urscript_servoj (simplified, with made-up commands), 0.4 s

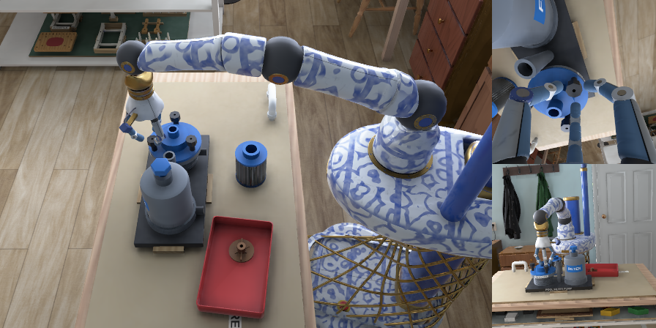R joints -14 64 -20 42 18 77 38, 694 81 969, 0 1 -100, 80 -61 0, 38, tips 0 -28 146, 25 11 146, -21 15 146. Torso joints 581. Base. Camera 268 817 1874, 14 -60 -78, -97 -23 0
servoj([-0.2438, 1.1084, -0.3448, 0.7289, 0.3222, 1.3372, 0.6602])
rq_move(187)
set_thumb([0.000, -0.028, 0.146])
set_index([0.025, 0.011, 0.146])
set_middle([-0.021, 0.015, 0.146])
set_torso([0.581])
set_base([0.000, 0.000, 0.0000])

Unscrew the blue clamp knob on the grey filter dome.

servoj([-0.2991, 1.0295, -0.4047, 0.7437, 0.3529, 1.4096, 1.0256])
rq_move(155)
set_thumb([0.000, -0.035, 0.146])
set_index([0.031, 0.017, 0.146])
set_middle([-0.031, 0.018, 0.147])
set_base([0.000, 0.000, -0.0003])
